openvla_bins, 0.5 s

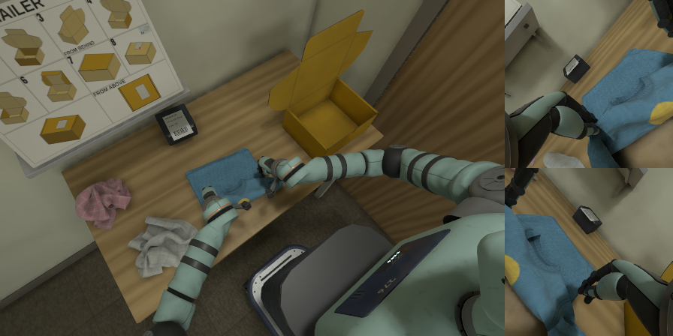R 41 20 895, -3 42 91, -57 -76 33, 0, tips 12 46 102, 20 41 104, 4 36 101. L -126 111 847, -3 42 91, 53 77 -34, 0, tips 13 -33 106, 18 -43 106, 4 -40 105. Base. Camera 897, 3 -42 -91

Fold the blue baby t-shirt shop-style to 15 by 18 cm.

129 127 125 128 128 128 2 128 128 128 129 129 129 128 128 128 129 128 125 128 128 128 0 128 128 128 128 128 128 128 128 128 128 128 128
